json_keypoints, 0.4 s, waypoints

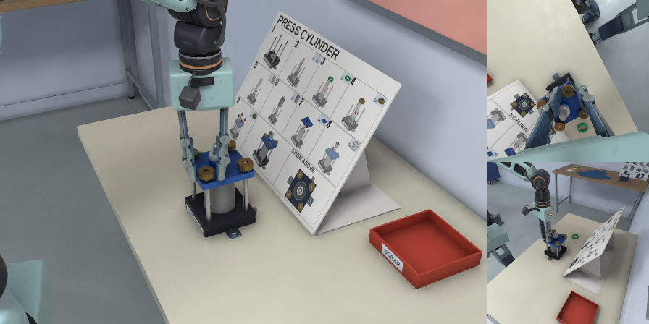R 366 258 939, 0 -1 -100, -100 9 0, 34. Base. Camera 256 -566 1474, 17 83 -54, 98 -21 -1
{"arm": {"points": [366.6, 258.6, 1059.5, 393.4, 255.3, 939.4, 339.3, 260.2, 939.5]}, "base": [0.0, 0.0, 0.000]}

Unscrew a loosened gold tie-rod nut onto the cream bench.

{"arm": {"points": [366.7, 258.6, 1059.4, 376.5, 256.9, 939.4, 356.2, 258.5, 939.4]}, "base": [0.0, 0.2, 0.000]}
